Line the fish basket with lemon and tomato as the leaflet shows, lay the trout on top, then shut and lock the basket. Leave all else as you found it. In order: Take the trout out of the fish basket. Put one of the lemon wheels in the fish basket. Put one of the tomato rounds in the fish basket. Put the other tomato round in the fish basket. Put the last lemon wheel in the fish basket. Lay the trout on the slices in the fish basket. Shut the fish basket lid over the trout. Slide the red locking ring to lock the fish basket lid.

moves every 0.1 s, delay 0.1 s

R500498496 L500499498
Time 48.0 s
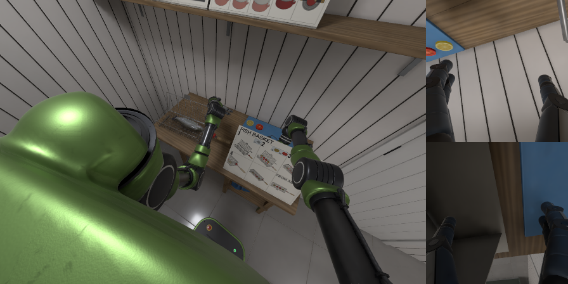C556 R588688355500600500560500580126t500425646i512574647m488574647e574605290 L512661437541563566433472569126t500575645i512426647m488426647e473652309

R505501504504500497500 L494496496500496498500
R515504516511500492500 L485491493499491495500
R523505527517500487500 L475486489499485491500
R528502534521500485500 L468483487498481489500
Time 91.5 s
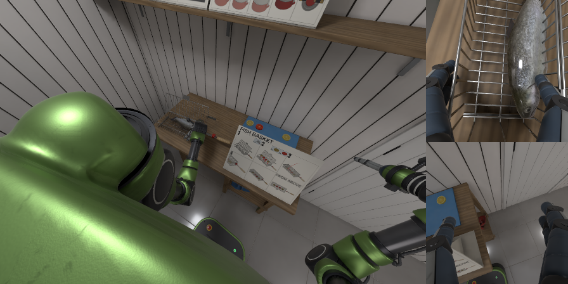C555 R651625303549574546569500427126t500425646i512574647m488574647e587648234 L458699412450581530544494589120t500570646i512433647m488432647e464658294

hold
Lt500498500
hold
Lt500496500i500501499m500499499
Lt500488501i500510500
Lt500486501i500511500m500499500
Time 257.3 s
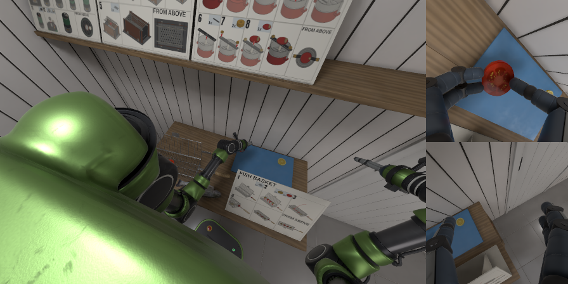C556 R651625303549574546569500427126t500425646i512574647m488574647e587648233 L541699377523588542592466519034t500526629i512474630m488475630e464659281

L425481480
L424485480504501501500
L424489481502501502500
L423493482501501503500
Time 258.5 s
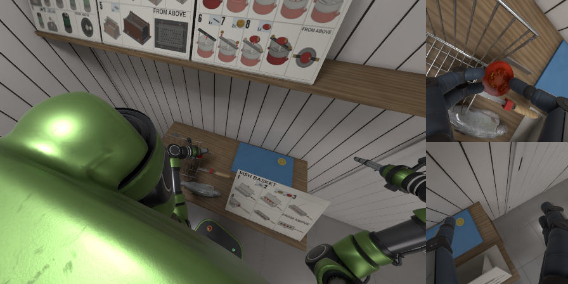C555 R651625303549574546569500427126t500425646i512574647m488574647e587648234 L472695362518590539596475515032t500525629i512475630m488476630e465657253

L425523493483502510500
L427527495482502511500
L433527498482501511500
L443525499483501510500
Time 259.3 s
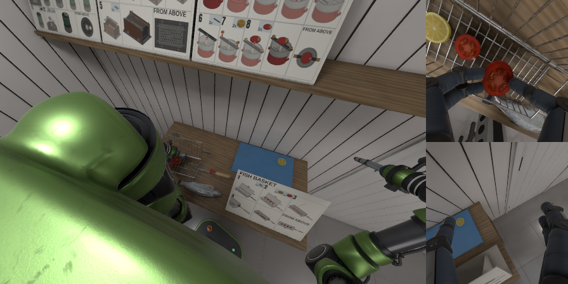C556 R651625303549574546569500427126t500425646i512574647m488574647e588648233 L438708359503599510598496517032t500525629i512476630m488476630e461660275

L499500499500500501500
hold
hold
L500514499
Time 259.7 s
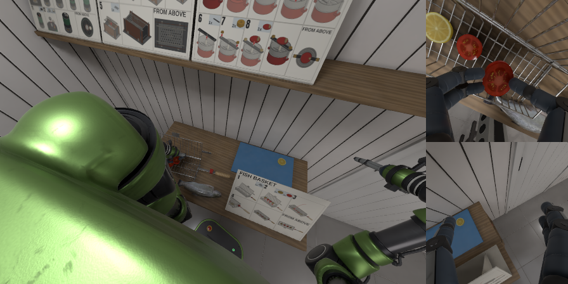C556 R651625303549574546569500427126t500425646i512574647m488574647e587648234 L437708359502600510599497517032t500525629i512476630m488476630e460660276

L501528498
L501543498
L501549498
L500544498
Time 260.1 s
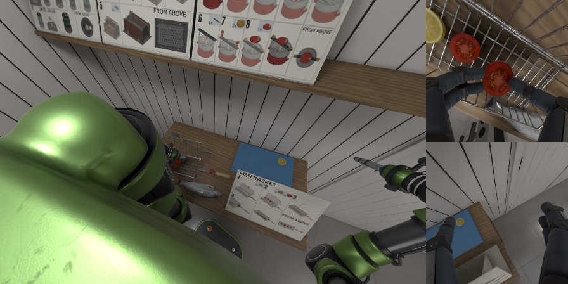C556 R651625303549574546569500427126t500425646i512574647m488574647e588648234 L438716359502600509599497517032t500525629i512476630m488476630e461660275

L500536498t500495498i500504499m500503500
L499522499t500498500i500501500m500501500
Lt500501500i500499500m500499500
Lt500502500i500498500m500498500
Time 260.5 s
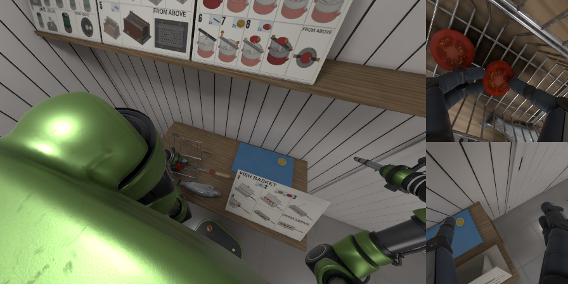C556 R651625303549574546569500427126t500425646i512574647m488574647e588648234 L438727359502600509599497517033t500525629i512476630m488475630e460660275

L500501499t500504500i500496500m500496500
Lt500505500i500495500m500495500
Lt500508503i500492503m500493503
Lm500494503
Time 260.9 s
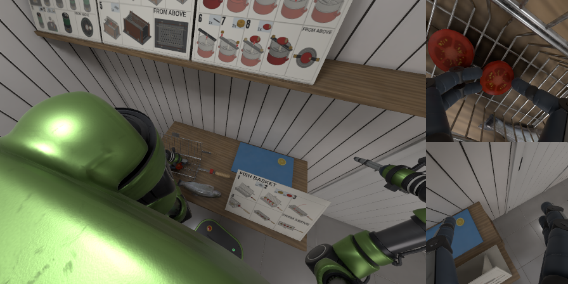C556 R651625303549574546569500427126t500425646i512574647m488574647e588648234 L438728359502600510599497517041t500529629i512471631m488471631e460660276

hold
hold
Lt500501501
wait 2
L499487499t500505506i500495506m500495506
L499473499
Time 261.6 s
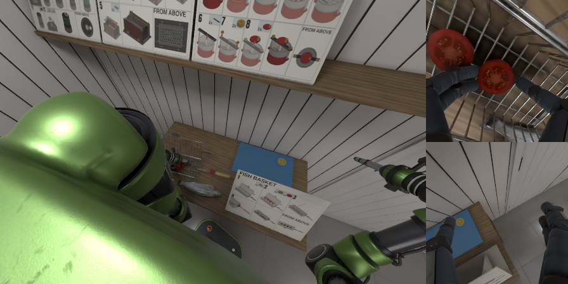C556 R651625303549574546569500427126t500425646i512574647m488574647e588648234 L438728359502600510599497517052t500536633i512466634m488466633e460660276

L498454499502499501500
L497440499503497502500t500501502
L492431498508493504500
L486427498512489506500
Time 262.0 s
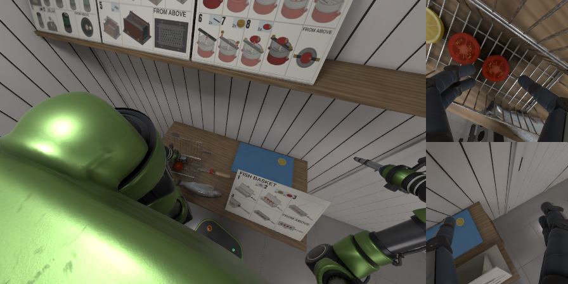C556 R651625303549574546569500427126t500425646i512574647m488574647e588648233 L437715359500599512598498518062t500540638i512461639m488461639e461660274

L479427497516486507500
L473428498518484507500
L467430498518482507500
L462433499518481506500
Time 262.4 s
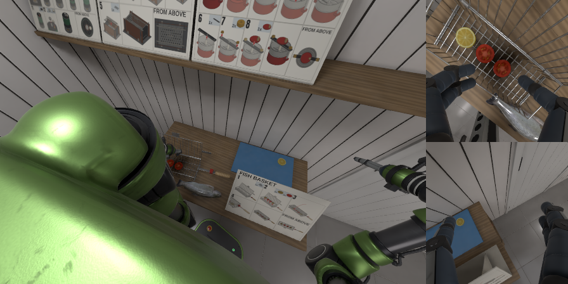C556 R651625303549574546569500427126t500425646i512574647m488574647e587648234 L431692359491596527595500532062t500540639i512461639m488461639e465659269

L458436500517481505500
L454438501516480503500
L451440501515480502500
L448443501513479501500
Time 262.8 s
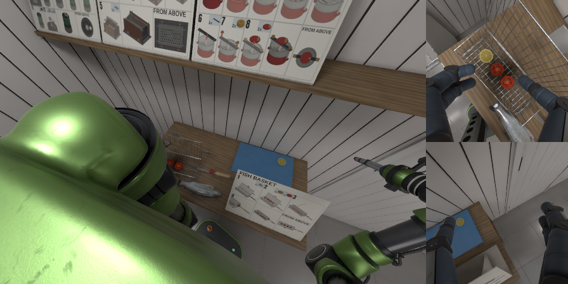C555 R651625303549574546569500427126t500425646i512574647m488574647e587648234 L418673360479589540586497550062t500540639i512461639m488461639e466659269

L446444501511478499500
L446446502509478498500
L451450502506479497500
L459457501503482497500
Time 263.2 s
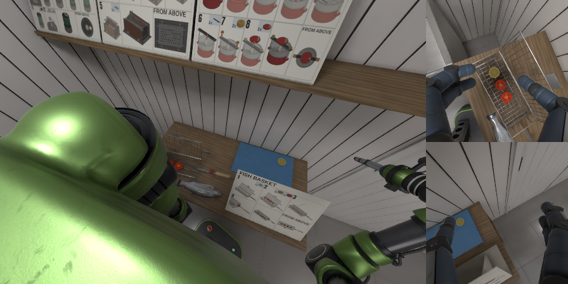C556 R651625303549574546569500427126t500425646i512574647m488574647e588648234 L402656360471585545573489568062t500540639i512461639m488461639e460660276

L472470500501487497500
hold
hold
hold
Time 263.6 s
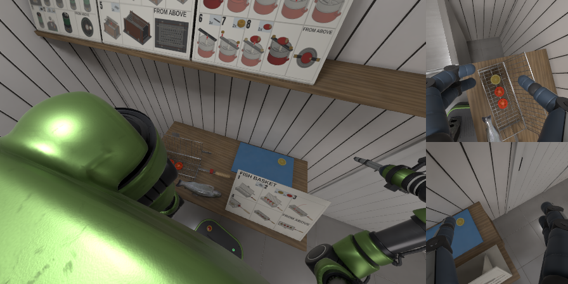C556 R651625303549574546569500427126t500425646i512574647m488574647e588648233 L394647361468585542563486577062t500540639i512461639m488461639e451659283

hold
hold
hold
B501497500
B502491500
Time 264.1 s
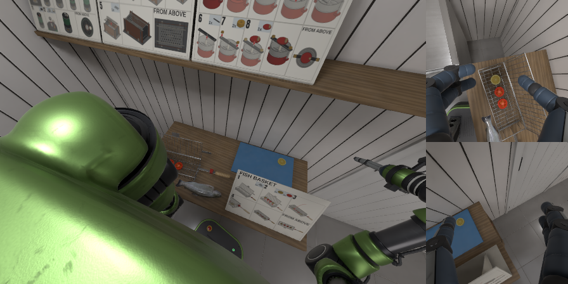C556 R651625303549574546569500427126t500425646i512574647m488574647e588648234 L393646361467585542562486577062t500540639i512461639m488461639e450659283

B504483500
B505475500
B506468500
B508462500
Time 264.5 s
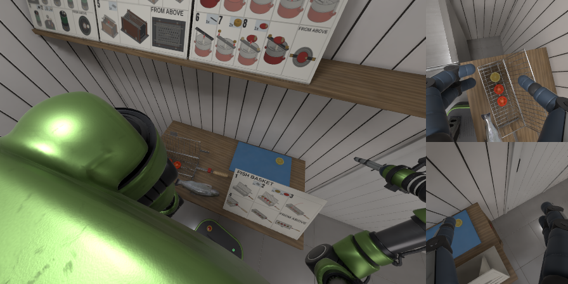C556 R652624303549574546569500427126t500425646i512574647m488574647e590648233 L394647360468585541562486577062t500540639i512461639m488461639e453659282

L501498497 B510457499
B511451499
B511446500
B512441500
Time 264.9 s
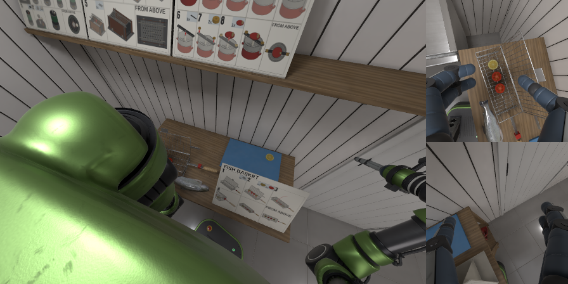C556 R651625303549574546569500427126t500425646i512574647m488574647e588648234 L394646361467585542562486577062t500540639i512461639m488461639e451659283

B513437500
B514434500
B515431500
B516429499
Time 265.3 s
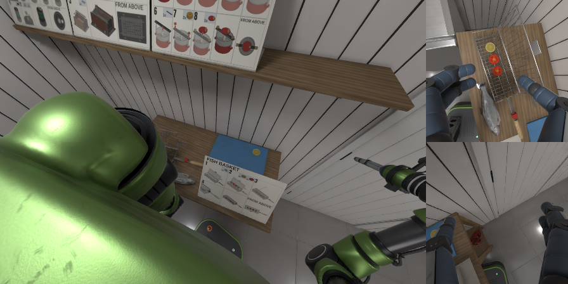C556 R651625303549574546569500427126t500425646i512574647m488574647e588648233 L394646360467585542562486577062t500540639i512461639m488461639e451659283

B516427499
B516427500
B515427500
B515428500
